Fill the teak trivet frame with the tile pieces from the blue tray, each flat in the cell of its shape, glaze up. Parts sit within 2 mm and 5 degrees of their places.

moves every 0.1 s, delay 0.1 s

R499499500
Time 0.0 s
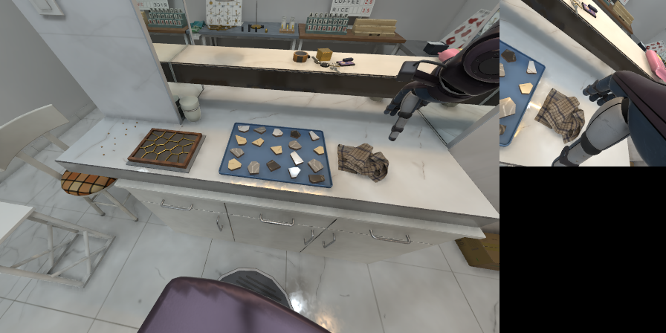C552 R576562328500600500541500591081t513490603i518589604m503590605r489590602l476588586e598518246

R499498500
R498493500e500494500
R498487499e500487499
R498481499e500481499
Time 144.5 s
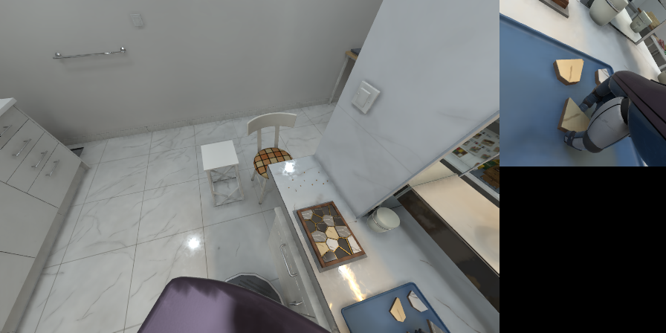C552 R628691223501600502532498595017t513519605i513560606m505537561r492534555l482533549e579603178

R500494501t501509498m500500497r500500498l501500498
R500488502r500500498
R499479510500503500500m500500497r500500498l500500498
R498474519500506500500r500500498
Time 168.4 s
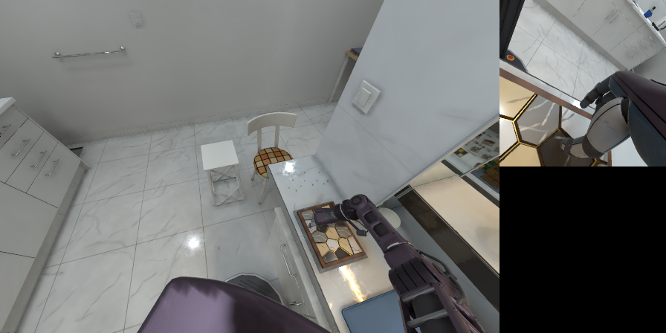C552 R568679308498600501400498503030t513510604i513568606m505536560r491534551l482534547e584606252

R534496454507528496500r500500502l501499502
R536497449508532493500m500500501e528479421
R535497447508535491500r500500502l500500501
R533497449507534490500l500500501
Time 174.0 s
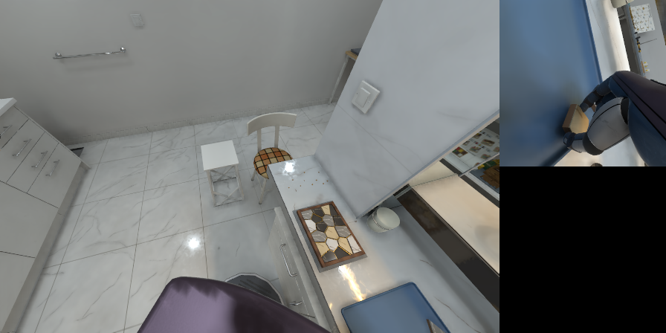C552 R641688161530593477566498575019t513517604i513560605m505537557r492534551l483533547e576597171

R505469533500500501500
R507477544500499502500
R508486556501498502500
R508493563502497503500
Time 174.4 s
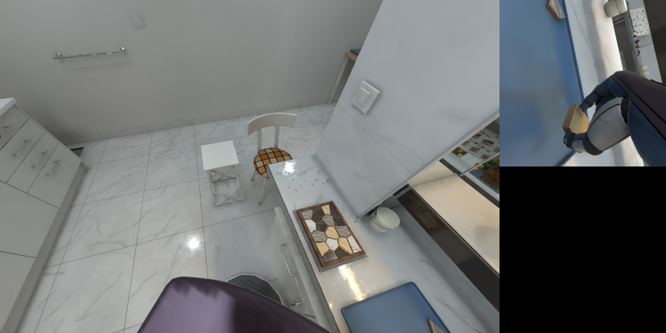C552 R643678173528593477566499575019t513517604i513560605m505537557r492535551l482534546e576584162

R505497566502496504500
R502497567502496505500
R498497567502496506500
R495497567503496507500t500506499
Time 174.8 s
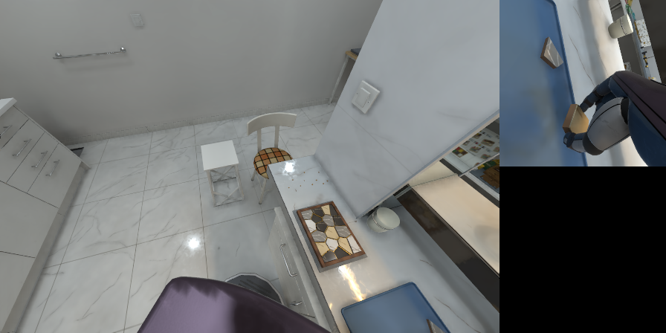C552 R645676198525595480562500579019t513517604i513560605m505537557r492535551l482534546e580586167

R492497566502495506500t500507499i501494499
R489497564502496506500i501493499m500500499r500500499l500500499
R485497565502497505500t500508499m500501498
R481498563501497504500r500501498l500501498
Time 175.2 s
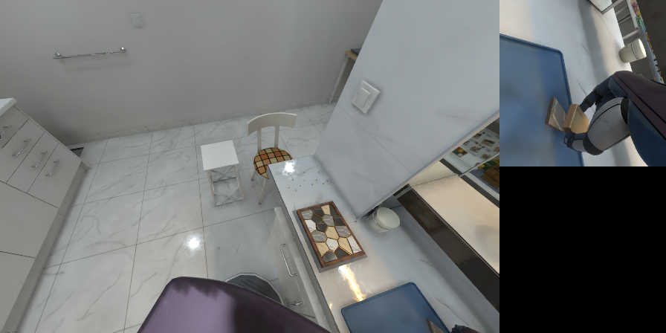C552 R642675229516597484557504582019t513517604i513560605m505537556r492535550l482534546e587589175

R477498562501497503500t500507499
R474498561
R471499560e493531529
R468500558500500499500t500504499i500495499l500499501e490532532
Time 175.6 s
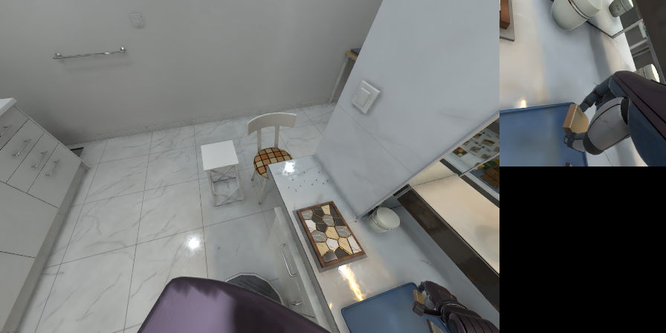C552 R632675254513598486554505584019t512518604i513560605m505538555r492536549l482535544e587599185

R465500557500500497500m500499501r500499501
R462501556499501496500
R459501553499502495500m500500502r500499502
R457501552499502494500
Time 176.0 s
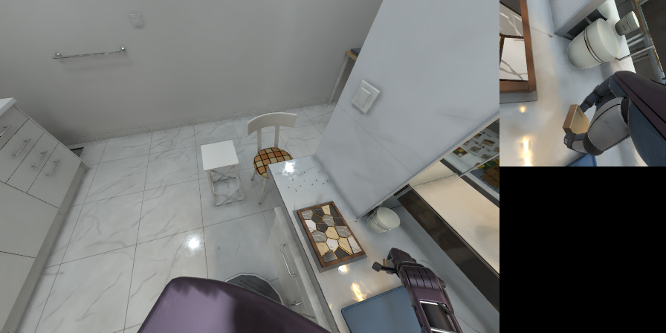C552 R618675277517597484555504583019t512517604i512560605m505537556r492535550l482534545e581613199

R455501550499503494500
R454502548499503494500
R452502546498503494500
R450502545498502494500
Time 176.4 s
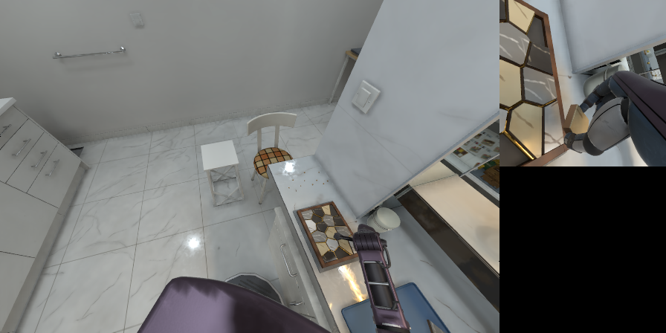C552 R600676297524595482559500581020t512517604i512560605m505537557r492535551l482534545e569625217

R449504544499502495500e468507544
R449507541499501496500
R455510534
R463513527500500499500t501506499i501495499
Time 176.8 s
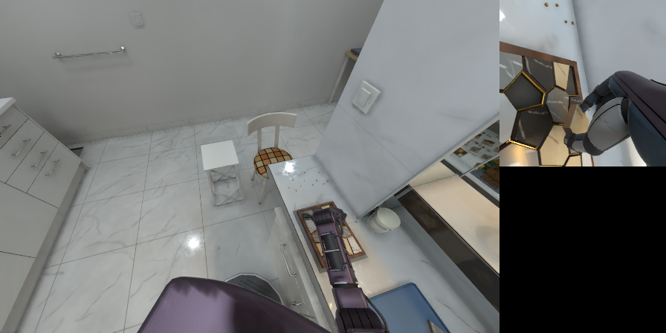C552 R583677313530593479561498579020t512517604i512560605m505537557r492535551l482534545e555628235

R474512518500500499500t501507499i501494499m500500499r500500499
R483509511i501495499
R491504505t500505500
Ri500496500
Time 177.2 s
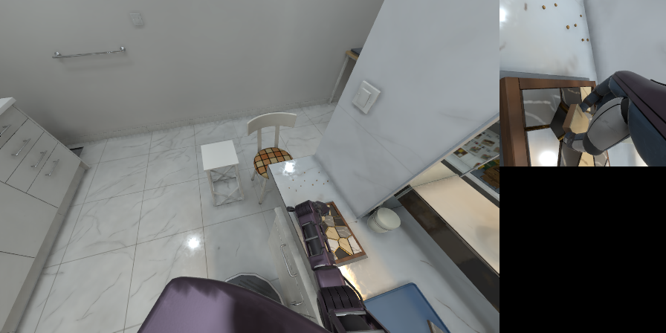C552 R571682321531593479561498579019t513517604i513560605m505537556r492535550l482534545e547628245

Rm500500501r500500501l501500501
hold
hold
hold
hold
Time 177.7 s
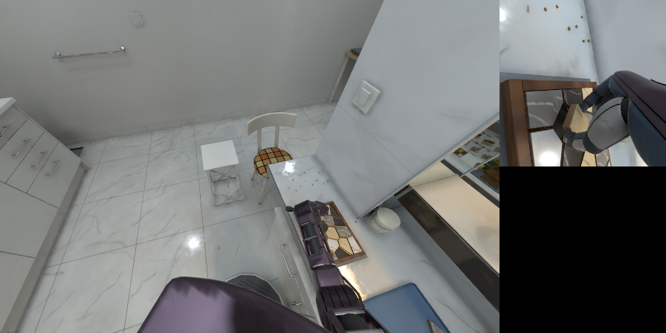C552 R571682322531593479561498579019t513517605i512561606m505537557r492535551l482534546e547628246

R500500498
hold
hold
hold
R497503501498499496500
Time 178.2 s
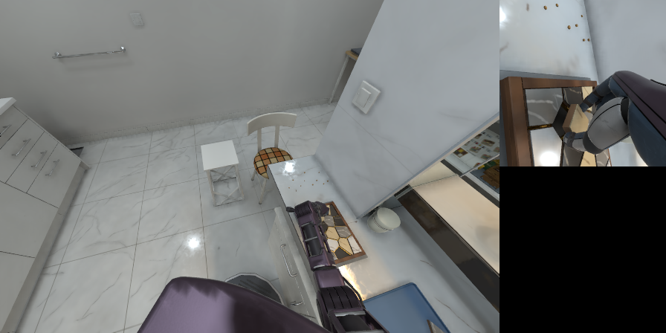C552 R571683321531593479561498579019t513517605i512561606m505537557r492535551l482534546e547628245

R496505503497498493500
R496505503
R498503501
R499502500
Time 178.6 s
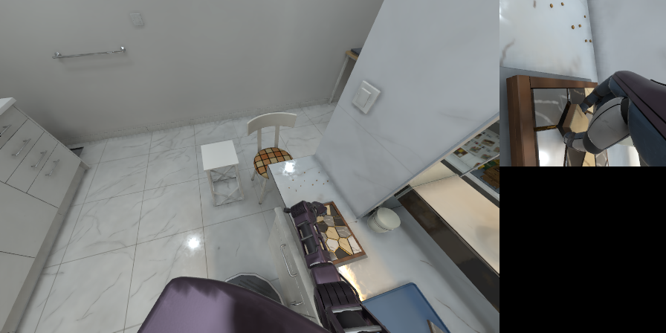C552 R571684322537590477559496580019t512517605i512561606m505537557r492535551l482534546e545627247

R499502500t500503499i501496499
Rt500501500i500499500
Rt501499500i500501500
Rt501497500i500503500
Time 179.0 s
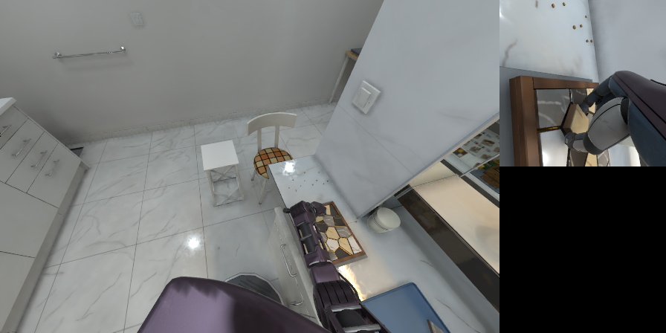C552 R570685322537590477559496581019t511517604i513561606m505537557r492535551l482534546e545627248

Rt501494500i500505500
Rt502493500i500505499m500500502r500500502l500500501
Ri500503500m500499504r500499502
Rt503494501r500499504l500500501
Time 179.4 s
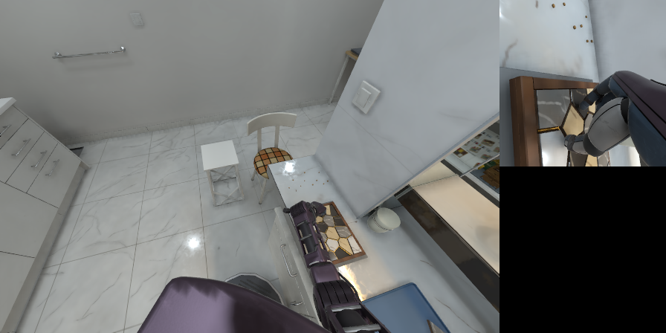C552 R570685322537590477559496581025t511514604i513566606m505537557r492534551l482534546e545627248

Rm500500503r500499502l500500501
Ri500499500m500500502r500500502l500500501
R499500499t503497500l500500501
R499496499l500500501
R500488498t503498500l500500501
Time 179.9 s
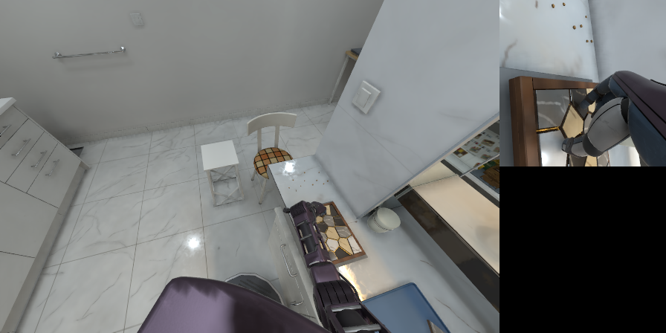C552 R570685322537590477559496581029t511511605i513567606m505537562r492533555l482534548e545627248

R503469493502499502500t501502500l500500501
R506452484503498505500t499503500
R510449472505496509500e523506460
R513457463506494512500t499502500e526504454
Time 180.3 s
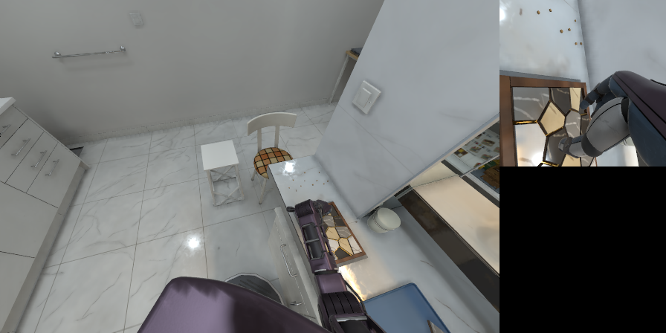C552 R571676320535591479558496581030t514509605i513566606m505536562r492534555l482534549e548629240

R517467455508492516500l500499501e524501444
R519475450508492518500
R518484454507493516500
R514492463506494513500
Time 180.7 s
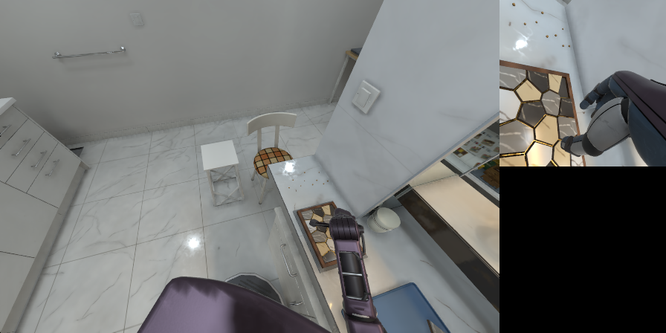C552 R578659302515599493550499586027t513512605i512566606m505536562r492534555l482533550e558629219

R509497475504496509500
R505499484502498506500
R502500493501499503500
hold
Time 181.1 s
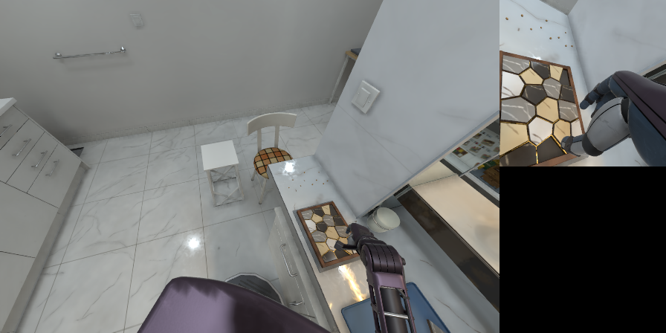C552 R581657291501600499545500589027t513512605i512566606m505536562r492534555l482533550e564625204

hold
hold
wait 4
R499502501
R499509501e502508501
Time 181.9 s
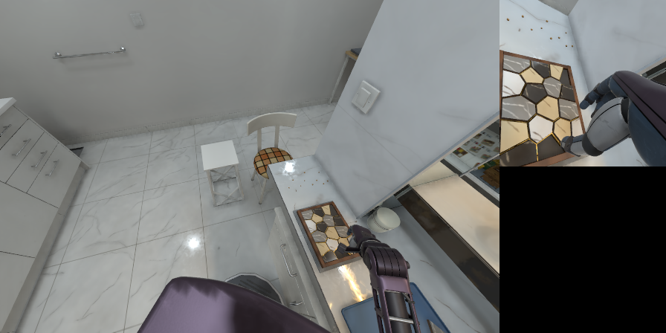C552 R582657290500600500544500590027t513512605i512566606m505536562r492534555l482533550e565624203

R499517501e502517501
R500522501e501523500
R500520500e501522500
R499514500e501516500
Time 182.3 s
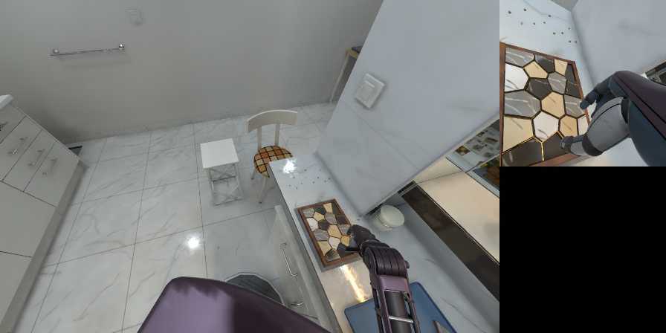C552 R582657290500600500544500590027t513512605i512566606m505536562r492534555l482533550e565623203

Re501507500
R499501501
hold
hold
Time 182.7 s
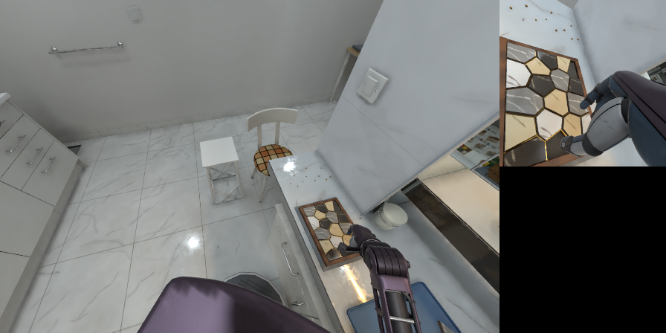C552 R582657290500600500544500590027t513512605i512566606m505536562r492534555l482533550e565624203

R504501493500503501500
R510503484500508502500i500499500
R517504473501513502500t500505499i501495499m500500499
R522505465502516502500t499503500i500498500m500500501
